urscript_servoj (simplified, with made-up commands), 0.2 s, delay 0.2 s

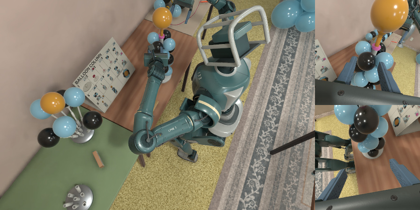R joints 84 73 -51 97 -53 103 -50, 393 -308 343, 0 60 -80, 100 -1 -1, 91. L joints 128 58 -101 136 -95 24 36, 377 21 402, 44 -84 -31, -88 -47 0, 45. Torso joints 318. Base. Camera 54 639 1144, 21 -41 -89, -89 -46 0
right: servoj([1.4674, 1.2679, -0.8944, 1.6992, -0.9280, 1.7990, -0.8808])
right: rq_move(44)
left: servoj([2.2353, 1.0143, -1.7644, 2.3660, -1.6529, 0.4137, 0.6261])
left: rq_move(151)
set_torso([0.318])
set_base([0.000, 0.000, 0.0000])

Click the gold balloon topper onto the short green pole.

halt
